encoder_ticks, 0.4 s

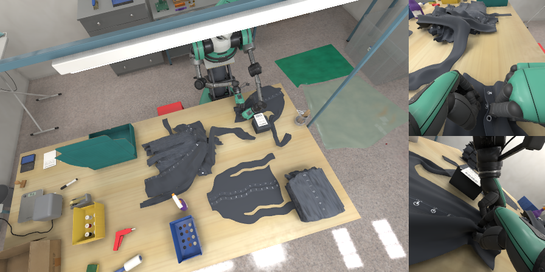R joints 42 8 -57 100 -14 -80 58, 543 59 18, 27 1 -96, 96 2 27, 0, tips 15 50 122, 15 66 125, 7 45 63, -10 43 56, -22 42 51. L joints 74 3 -32 29 73 -86 -42, 601 37 14, -48 -16 -86, -45 89 8, 0, tips 21 -44 80, 17 -47 124, 6 -43 75, -10 -40 66, -22 -39 60. Torso joints 180. Base. Camera 1425 -381 1450, -44 3 -90, 24 97 -8
2525,2134,1404,3182,1885,1136,2704,0,15,50,122,15,66,125,7,45,63,-10,43,56,-22,42,51,2886,2088,1678,2384,2873,1067,1569,0,21,-44,80,17,-47,124,6,-43,75,-10,-40,66,-22,-39,60,180,0,0,2048

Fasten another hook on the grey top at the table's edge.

2497,2161,1362,3200,1769,1188,2770,0,20,82,102,22,30,107,7,45,63,-10,42,56,-22,42,51,2891,2082,1677,2366,2871,1072,1560,0,21,-45,81,16,-52,125,6,-43,75,-10,-40,67,-22,-39,60,179,0,0,2048
